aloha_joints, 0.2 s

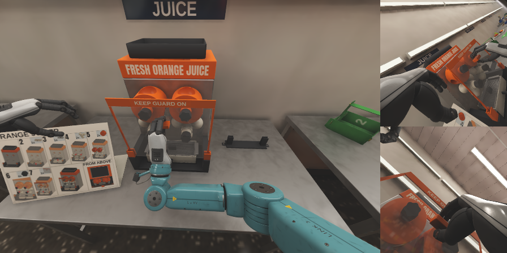R joints 58 -8 -92 79 -79 -92 94, 516 120 310, 100 1 4, -4 -1 100, 24, tips 14 26 124, 24 64 125, 6 65 125. L joints 121 103 -105 108 137 -41 -53, 462 409 343, 45 -35 -82, -65 50 -57, 54, tips 15 -13 125, 23 -81 125, 6 -81 126. Torso joints 277. Base. Head 3 39. Camera 165 4 593, 77 4 -63, 5 -100 0
[2.117, 1.800, -1.826, 1.891, 2.394, -0.722, -0.917, 0.56, 0.015, -0.013, 0.125, 0.023, -0.081, 0.125, 0.006, -0.081, 0.126, 1.019, -0.136, -1.610, 1.376, -1.385, -1.598, 1.645, 0.25, 0.014, 0.026, 0.124, 0.024, 0.064, 0.125, 0.006, 0.065, 0.125, 0.277, 0.000, 0.000, 0.000, 0.048, 0.687]

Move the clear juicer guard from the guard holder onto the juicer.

[2.117, 1.801, -1.826, 1.892, 2.394, -0.722, -0.916, 0.56, 0.015, -0.012, 0.124, 0.023, -0.081, 0.125, 0.006, -0.081, 0.126, 1.019, -0.135, -1.610, 1.377, -1.385, -1.597, 1.644, 0.29, 0.014, 0.025, 0.124, 0.024, 0.067, 0.125, 0.006, 0.068, 0.125, 0.277, 0.000, 0.000, 0.000, 0.046, 0.687]
